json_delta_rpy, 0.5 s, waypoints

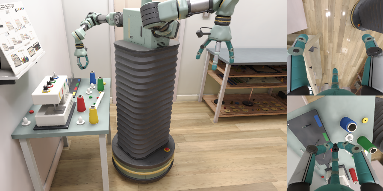R 285 -419 155, -2 3 -100, -11 99 3, 14, tips 0 -14 146, 13 7 146, -14 8 146. L 164 586 440, 0 0 -100, 0 -100 0, 142, tips 0 82 147, 71 -41 147, -71 -41 147. Base. Camera 956 997 698, -61 -65 -46, -74 67 3

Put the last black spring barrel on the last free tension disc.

{"right": {"position": {"x": 160.1, "y": 124.3, "z": 82.6}, "rotation": {"roll": -0.8, "pitch": -1.0, "yaw": 23.2}, "grip": 0.00, "thumb": {"thumb_x": 0.0, "thumb_y": 8.4, "thumb_z": -3.8}, "index": {"index_x": -10.7, "index_y": -5.7, "index_z": -5.7}, "middle": {"middle_x": 10.9, "middle_y": -6.5, "middle_z": -6.0}}, "left": {"position": {"x": 0.4, "y": 0.5, "z": -0.3}, "rotation": {"roll": -0.1, "pitch": 0.0, "yaw": 0.0}}, "base": {"forward": 0.0, "left": 0.2, "turn_left": 0.0}}
